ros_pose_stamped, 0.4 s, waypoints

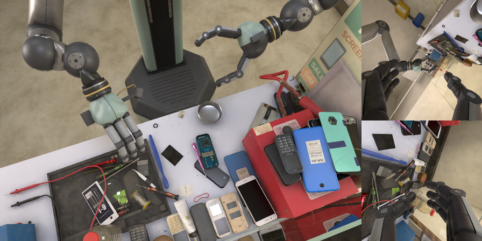R 590 -254 185, 79 14 -60, 52 36 77, 21, tips 0 -21 144, 23 18 146, 0 18 146, -23 18 146. L 446 11 234, 7 -96 -28, 84 21 -49, 97, tips 0 58 145, 23 -57 146, 0 -57 146, -23 -57 146. Camera 784 -180 772, -36 11 -93, 32 95 -1
right_pose: {position: {x: 0.5897, y: -0.2535, z: 0.1853}, orientation: {x: 0.478, y: 0.755, z: 0.302, w: 0.331}}
right_gripper: {position: 0.0212}
right_thumb: {thumb_x: 0.0000, thumb_y: -0.0212, thumb_z: 0.1436}
right_index: {index_x: 0.0230, index_y: 0.0176, index_z: 0.1458}
right_middle: {middle_x: 0.0000, middle_y: 0.0176, middle_z: 0.1458}
right_ring: {ring_x: -0.0230, ring_y: 0.0176, ring_z: 0.1458}
left_pose: {position: {x: 0.4464, y: 0.0114, z: 0.2343}, orientation: {x: 0.369, y: 0.711, z: -0.510, w: 0.314}}
left_gripper: {position: 0.0970}
left_thumb: {thumb_x: 0.0000, thumb_y: 0.0580, thumb_z: 0.1452}
left_index: {index_x: 0.0230, index_y: -0.0567, index_z: 0.1463}
left_middle: {middle_x: 0.0000, middle_y: -0.0567, middle_z: 0.1463}
left_ring: {ring_x: -0.0230, ring_y: -0.0567, ring_z: 0.1463}

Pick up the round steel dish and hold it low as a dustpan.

right_pose: {position: {x: 0.6124, y: -0.2401, z: 0.1633}, orientation: {x: 0.352, y: 0.847, z: 0.202, w: 0.343}}
right_gripper: {position: 0.0240}
right_thumb: {thumb_x: 0.0000, thumb_y: -0.0223, thumb_z: 0.1454}
right_index: {index_x: 0.0230, index_y: 0.0197, index_z: 0.1466}
right_middle: {middle_x: 0.0000, middle_y: 0.0197, middle_z: 0.1466}
right_ring: {ring_x: -0.0230, ring_y: 0.0197, ring_z: 0.1466}
left_pose: {position: {x: 0.4389, y: -0.0092, z: 0.2113}, orientation: {x: 0.562, y: 0.637, z: -0.395, w: 0.351}}
left_gripper: {position: 0.0977}
left_thumb: {thumb_x: 0.0000, thumb_y: 0.0585, thumb_z: 0.1443}
left_index: {index_x: 0.0230, index_y: -0.0571, index_z: 0.1463}
left_middle: {middle_x: 0.0000, middle_y: -0.0571, middle_z: 0.1463}
left_ring: {ring_x: -0.0230, ring_y: -0.0571, ring_z: 0.1463}
